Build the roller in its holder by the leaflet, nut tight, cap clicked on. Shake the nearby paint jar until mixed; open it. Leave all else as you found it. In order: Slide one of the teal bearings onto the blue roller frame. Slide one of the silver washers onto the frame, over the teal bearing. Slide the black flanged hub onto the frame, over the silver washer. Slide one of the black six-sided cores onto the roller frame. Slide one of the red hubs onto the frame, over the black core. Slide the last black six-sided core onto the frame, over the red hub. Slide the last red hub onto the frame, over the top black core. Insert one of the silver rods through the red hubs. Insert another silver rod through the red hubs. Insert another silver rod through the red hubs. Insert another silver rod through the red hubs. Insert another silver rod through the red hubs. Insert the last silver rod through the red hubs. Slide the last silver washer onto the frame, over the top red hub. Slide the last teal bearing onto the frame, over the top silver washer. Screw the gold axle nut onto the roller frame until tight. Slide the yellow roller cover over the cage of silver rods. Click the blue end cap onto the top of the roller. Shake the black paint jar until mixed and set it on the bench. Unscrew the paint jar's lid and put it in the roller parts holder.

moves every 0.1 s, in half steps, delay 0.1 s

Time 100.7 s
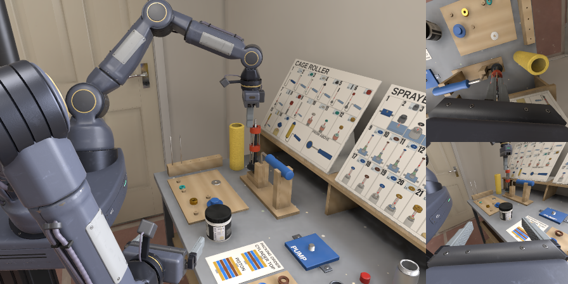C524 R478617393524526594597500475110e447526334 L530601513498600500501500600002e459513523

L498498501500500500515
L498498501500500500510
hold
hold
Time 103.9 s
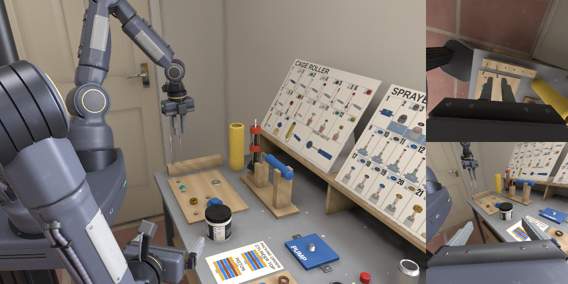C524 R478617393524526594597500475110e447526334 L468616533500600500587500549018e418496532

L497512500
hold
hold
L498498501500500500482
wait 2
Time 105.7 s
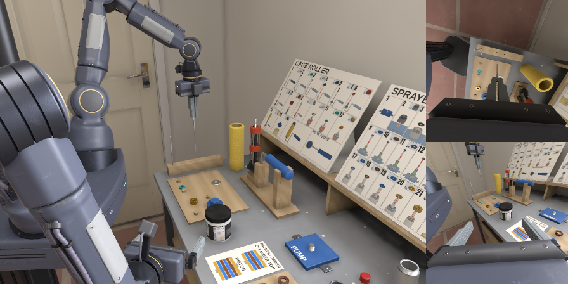C524 R478617393524526594597500475110e447526334 L484594526499600500587501549003e417494529

L573444468
L571446470
L576444469
L574446470
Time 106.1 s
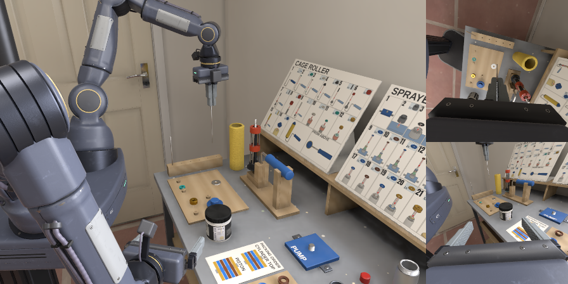C524 R478617393524526594597500475110e447526334 L500582519499600500587501549002e426497530

L573446468e559524498
L571444470e561526494
L571446470
L571448470
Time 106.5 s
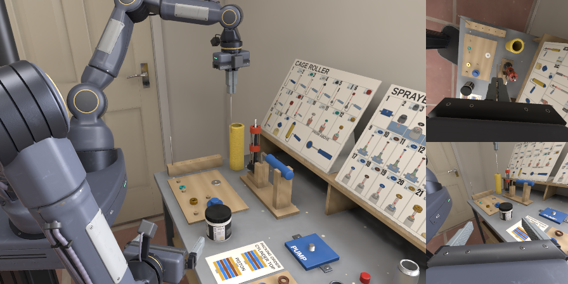C524 R478617393524526594597500475110e447526334 L517570513499600500587501549002e439501529

L570454471
L559466476
L534486486
L509502496
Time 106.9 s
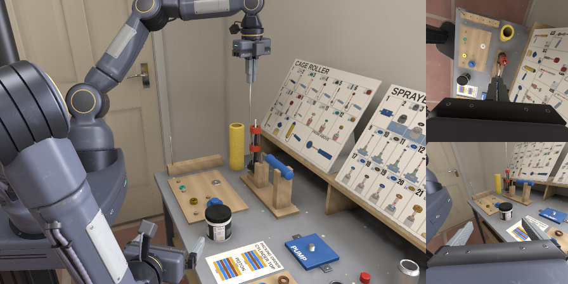C524 R478617393524526594597500475110e447526334 L531562506499600500587501549002e453508522

L500506500
L498502501
hold
hold
hold
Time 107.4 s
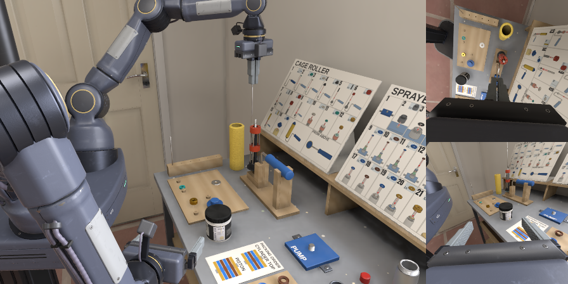C524 R478617393524526594597500475110e447526334 L532562506500600500587500549002e455509522

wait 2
L519504516
L537510525
L528516519
L507518507502500499500
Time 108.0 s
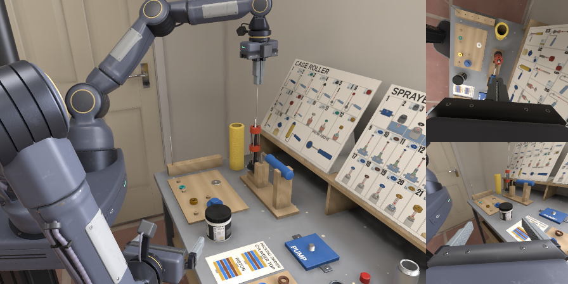C524 R478617393524526594597500475110e447526334 L537564509499600500587501548002e459512521

L497522502
L497530500
L498554501
L498578501
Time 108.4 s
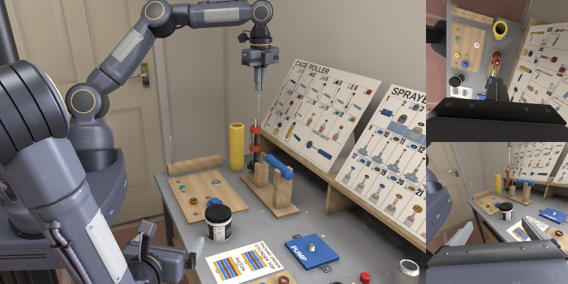C524 R478617393524526594597500475110e447526334 L537570509500600501587500549002e460513522

L498588501
L498586501
L498586501
L498582501e518528515
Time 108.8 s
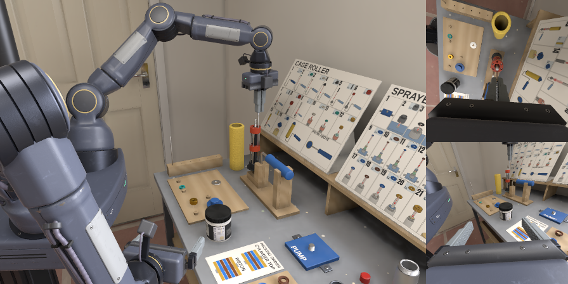C524 R478617393524526594597500475110e447526334 L538590510500600501587500549002e461516524

L497560502
L497536500
L497514500
hold
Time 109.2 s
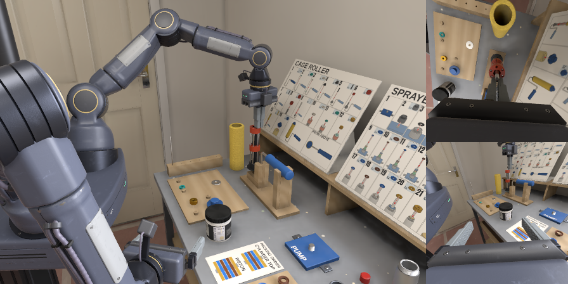C524 R478617393524526594597500475110e447526334 L538601510500600500587500549002e464520526

hold
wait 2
L498498501500500500514
L498498501500500500510
hold
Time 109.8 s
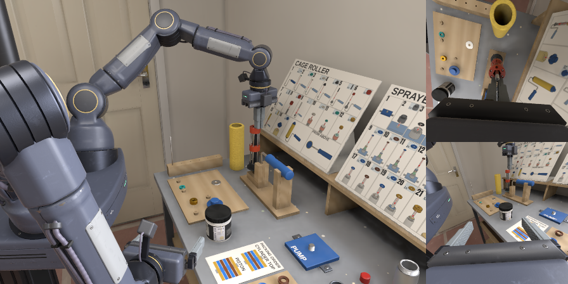C524 R478617393524526594597500475110e447526334 L538601510500600500587500549004e464520526

hold
hold
hold
L496492501
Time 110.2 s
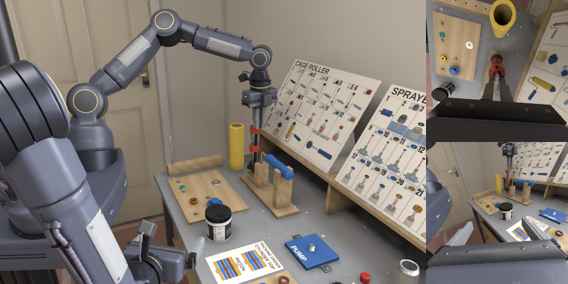C524 R478617393524526594597500475110e447526334 L538601510500600501587500549012e464520526

L490458502
L477426506
L445434516
L411464526
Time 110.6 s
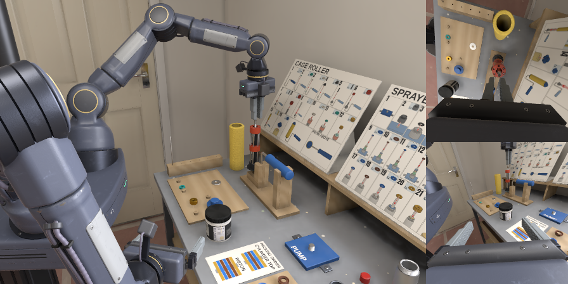C524 R478617393524526594597500475110e447526334 L534591510500600501587500548012e461516526

L394476533
L393478531500500500506
L394478530
L394476530
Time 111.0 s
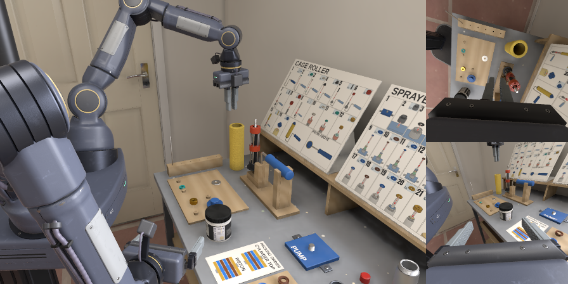C524 R478617393524526594597500475110e447526334 L512586517501600501587499549012e441504531

L394478530498500501500
L396480529
L401490530
L405504528
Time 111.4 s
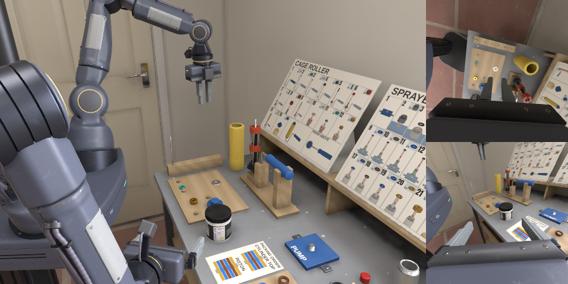C524 R478617393524526594597500475110e447526334 L490582523501600500587499549018e419495529

L415526525
L420546525
L427566522
L433578520
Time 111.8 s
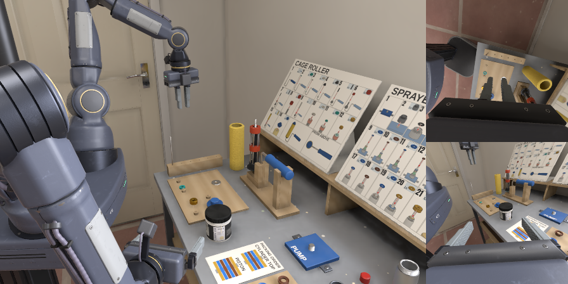C524 R478617393524526594597500475110e447526334 L472589529500600500587500549018e405491523

L437586518
L445580516
L464558511
L485528503
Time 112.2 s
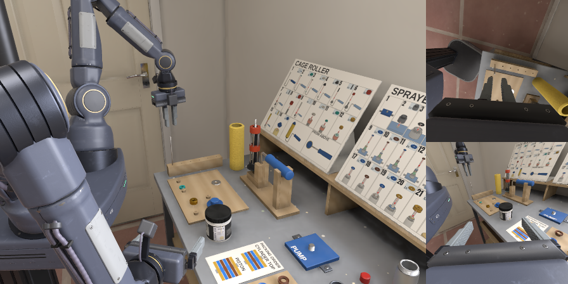C524 R478617393524526594597500475110e447526334 L459607532500600500587500549018e406491524

L496510501
hold
hold
hold
L497524500
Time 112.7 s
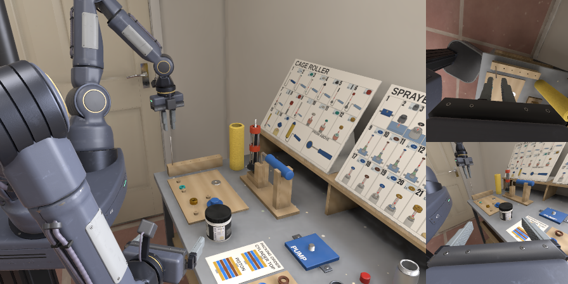C524 R478617393524526594597500475110e447526334 L459609532500600500587500549018e408492525

L494546499499500498500
L494544499
L497526500
hold
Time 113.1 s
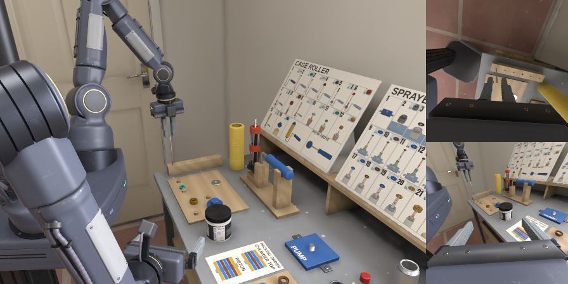C524 R478617393524526594597500475110e447526334 L458616532500600500587500549018e413494529

hold
L498498501
L498500501500500500482
hold
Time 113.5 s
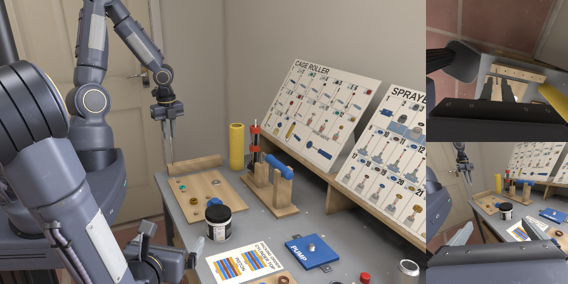C524 R478617393524526594597500475110e447526334 L458618532501600500587500549018e414494530

hold
hold
hold
hold
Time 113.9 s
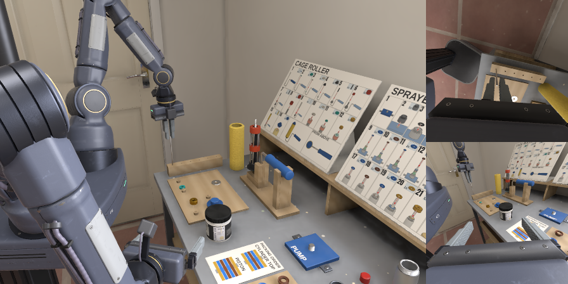C524 R478617393524526594597500475110e447526334 L458618532500600500587500549004e414494530

L498476501
L498436501
L514416495
L542424487
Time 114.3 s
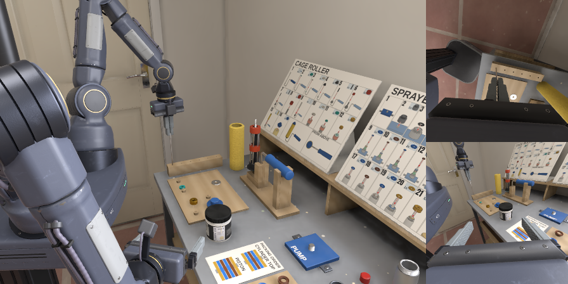C524 R478617393524526594597500475110e447526334 L458612532500600500587500549002e409492526

L568436482
L579444481
L579446481
L578446479
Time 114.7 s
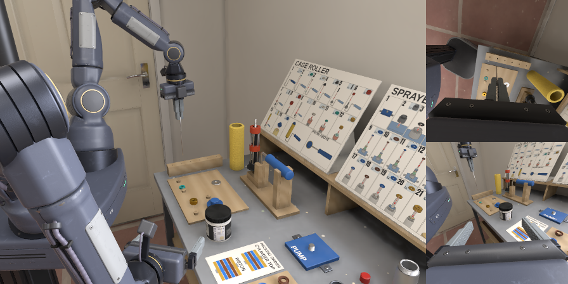C524 R478617393524526594597500475110e447526334 L471597529500600500587500549002e408492525

L578444479
L580444478
L578444479e550518519
L577446481
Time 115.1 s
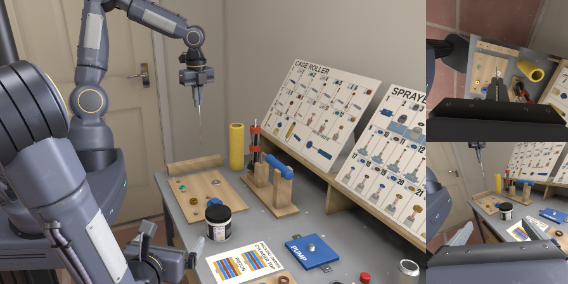C524 R478617393524526594597500475110e447526334 L489585524500600500587500549002e417494528

L579444481
L580444478
L580444478
L578444479
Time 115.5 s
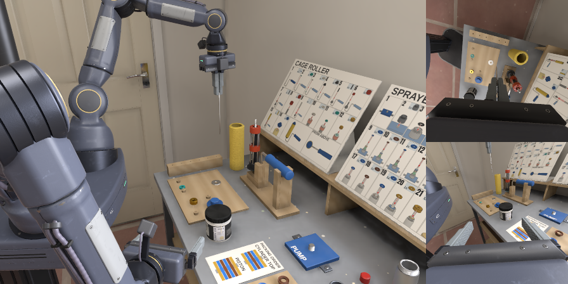C524 R478617393524526594597500475110e447526334 L506573520500600500587500549002e430498530

L575450482
L571458482
L551476486
L524496496
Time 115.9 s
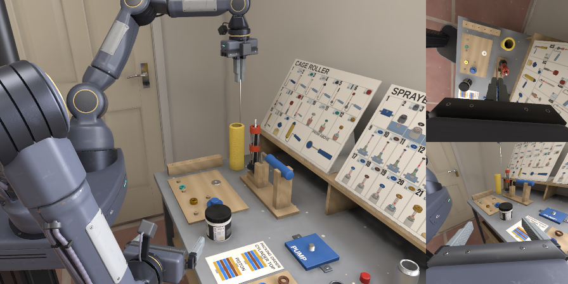C524 R478617393524526594597500475110e447526334 L523562515500600499587500549002e446505527

L504506499
hold
hold
hold
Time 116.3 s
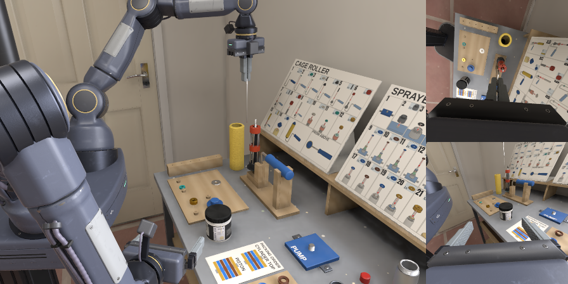C524 R478617393524526594597500475110e447526334 L527562514500600500587500549002e449506526

hold
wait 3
L519506513503500500500
L536514524504500502500
L527518518
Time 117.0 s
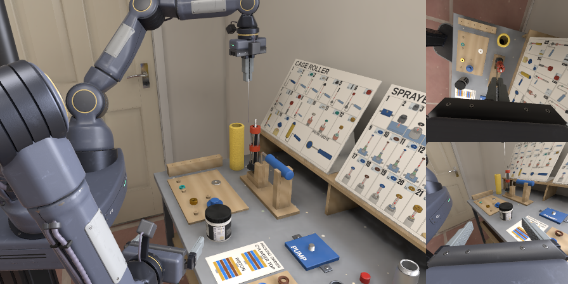C524 R478617393524526594597500475110e447526334 L530563516500600501587500549002e450507526

L507518507
L497522502
L496530501
L498554501
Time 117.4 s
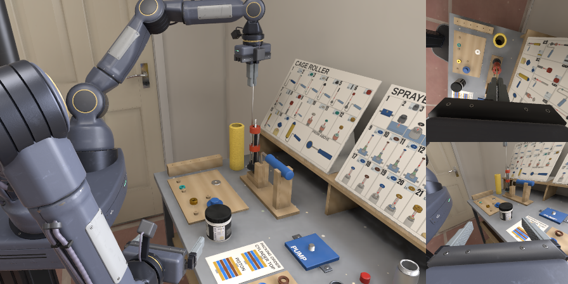C524 R478617393524526594597500475110e447526334 L532568518499600502587500549002e454510526

L498576501
L498586501
L498588501
L498584501e516524516
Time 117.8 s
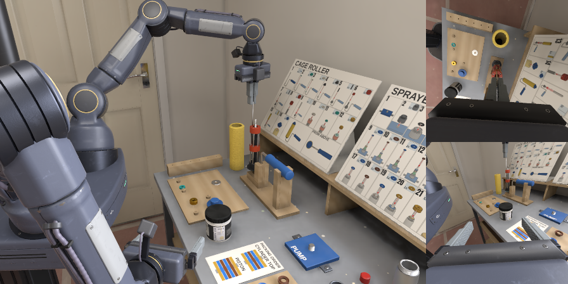C524 R478617393524526594597500475110e447526334 L532585518499600501587500549002e456513528

L497580502e516526516
L497558500
L497534500
L497514500
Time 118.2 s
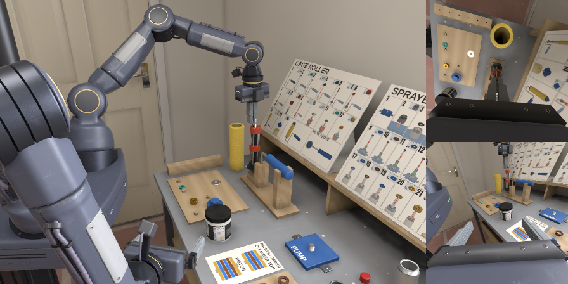C524 R478617393524526594597500475110e447526334 L532600518499600501587500549002e459517531

hold
hold
L498498501502500499514
L498498501502500499510
L497498502500500500500
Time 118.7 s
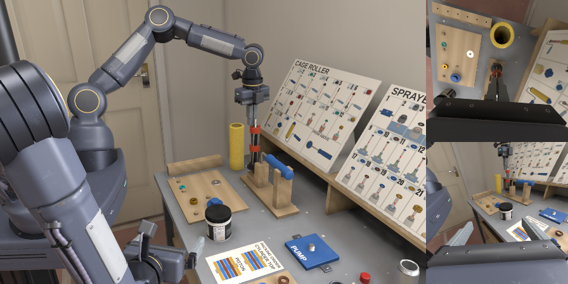C524 R478617393524526594597500475110e447526334 L532601518500600502587499549002e459518531

hold
L497498500
hold
L497492500500498500500
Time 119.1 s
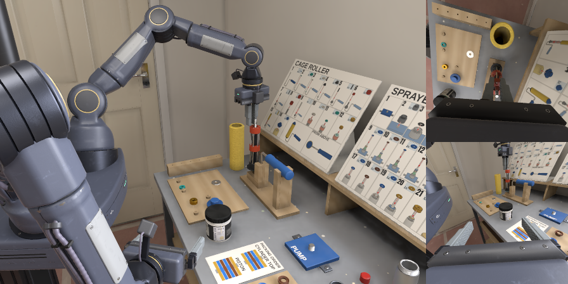C524 R478617393524526594597500475110e447526334 L532601518500600502587499549012e459518531

L492462499500494500500
L481436497500484500500
L449458487499454498500
L419498479499424498500
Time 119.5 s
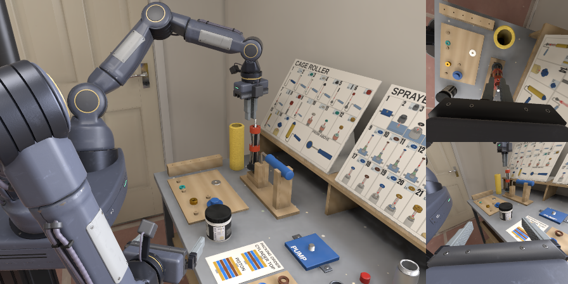C524 R478617393524526594597500475110e447526334 L530594517499600502584499554012e456514530

L411524477499416498500
L421536477497424500530
L436552481498438501500
L448570488500450500500
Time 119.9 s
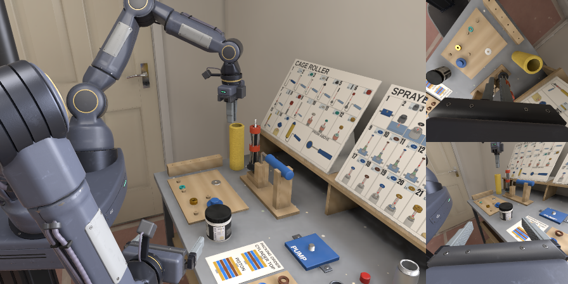C524 R478617393524526594597500475110e447526334 L513597512500600501542499591012e444504528

L461588490500464500500
L471598493497474500500
L477606494498478501500e548536506
L478606496500480500500
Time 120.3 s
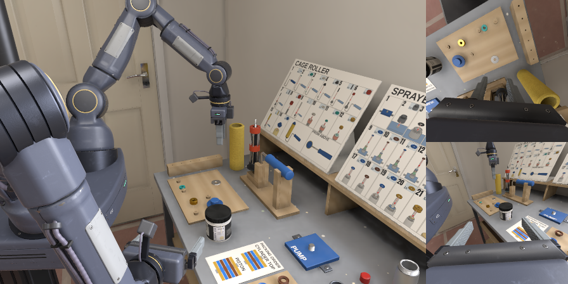C524 R478617393524526594597500475110e447526334 L505616510500600500513500599042e448506527

L479606495500484500500
L483598497500486497500
L489568498
L496532501
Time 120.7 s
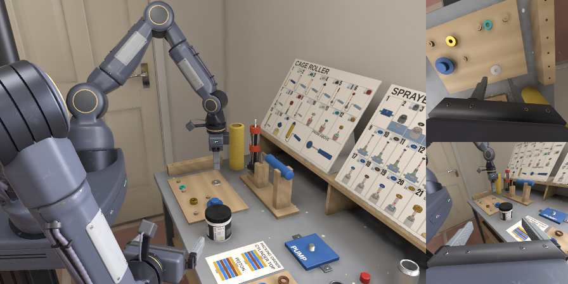C524 R478617393524526594597500475110e447526334 L501639509500600500500500600042e460515526

L498508501500500500500
hold
hold
hold
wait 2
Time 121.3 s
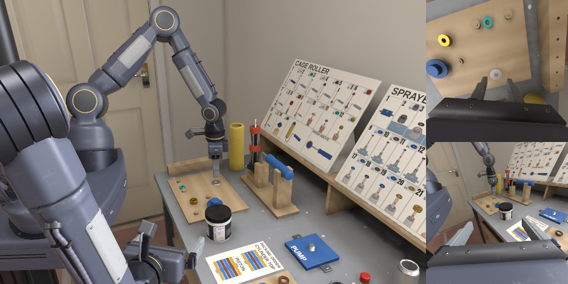C524 R478617393524526594597500475110e447526334 L500643509500600501499499600042e462518525

hold
L497530500
L498558497497500500500
L498552497
L497528500
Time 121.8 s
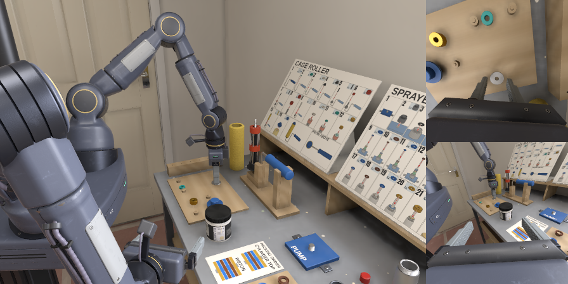C524 R478617393524526594597500475110e447526334 L500651508500600499499501600042e466522525

hold
hold
L498502501500500500486
hold
hold
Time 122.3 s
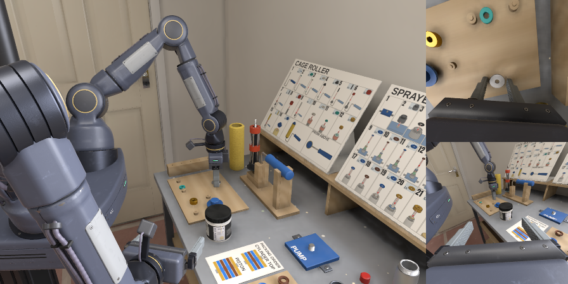C524 R478617393524526594597500475110e447526334 L500653508500600500499500600042e468524524

hold
hold
hold
L500480500500500500492
L506442501
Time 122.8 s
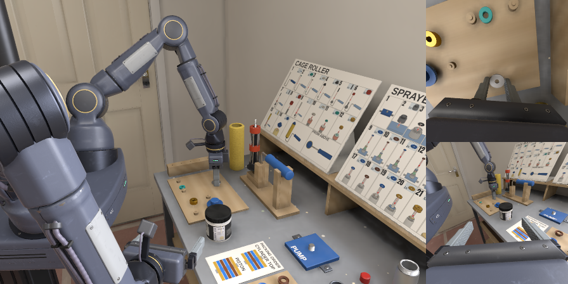C524 R478617393524526594597500475110e447526334 L500653508500600500499500600034e468524524

L517414503
L529408507
L539412507
L542414507e471478511
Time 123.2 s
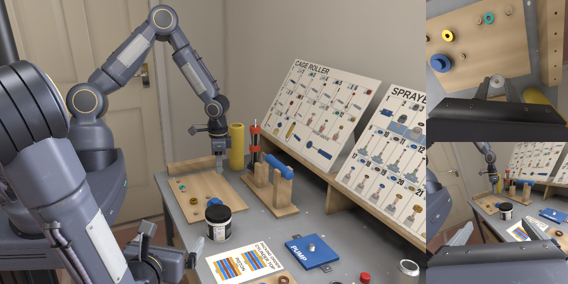C524 R478617393524526594597500475110e447526334 L504637509500600500499500600033e460516526

L543412509
L543414509
L543414506
L542414507
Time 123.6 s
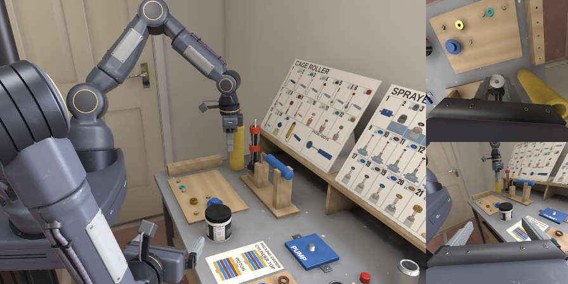C524 R478617393524526594597500475110e447526334 L514618511500600500499500600033e455511527

L542414507
L542414507
L542416507
L542414507
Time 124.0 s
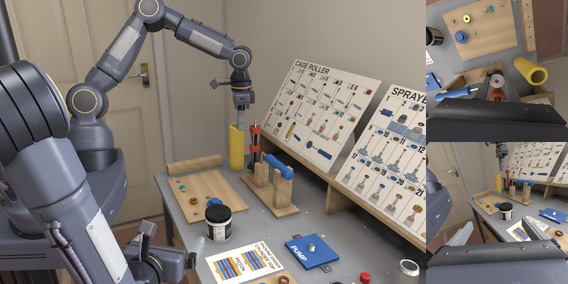C524 R478617393524526594597500475110e447526334 L524600512500600500499500600033e453509526

L539420507
L539428507
L529452507
L512486504
